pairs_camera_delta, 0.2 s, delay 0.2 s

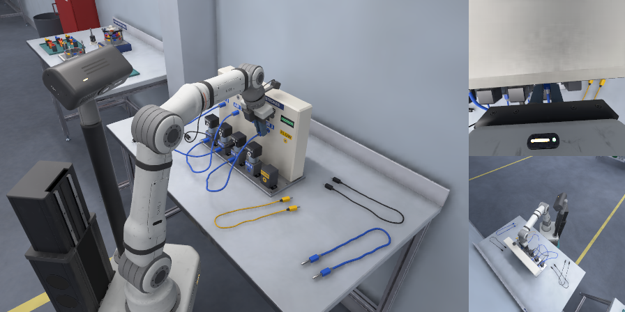R 94 -87 1207, 21 69 69, 61 46 -64, 13. Base. Camera 811, 0 -81 -58

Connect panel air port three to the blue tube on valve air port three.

position x=-2 y=+1 z=-1 rotation rx=+2.4 ry=+2.0 rz=-2.8 grip=+15
